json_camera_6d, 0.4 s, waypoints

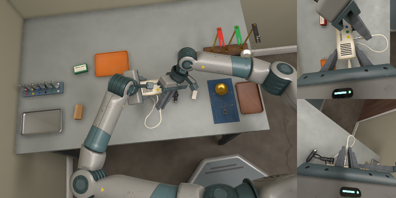R 52 31 1141, -35 69 63, -80 13 -59, 12. L -15 -44 1134, 31 0 95, 17 98 -5, 64. Camera 1227, -6 -30 -95
{"right": {"position": [0.052, 0.031, 1.141], "rotation": [0.488, 0.712, -0.505, -0.798, 0.129, -0.588], "gripper": 0.012}, "left": {"position": [-0.015, -0.044, 1.134], "rotation": [0.936, -0.182, -0.302, 0.175, 0.983, -0.052], "gripper": 0.064}}

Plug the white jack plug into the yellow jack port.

{"right": {"position": [0.050, 0.020, 1.143], "rotation": [0.483, 0.722, -0.495, -0.798, 0.131, -0.588], "gripper": 0.000}, "left": {"position": [-0.014, -0.043, 1.134], "rotation": [0.935, -0.174, -0.310, 0.163, 0.985, -0.059], "gripper": 0.054}}
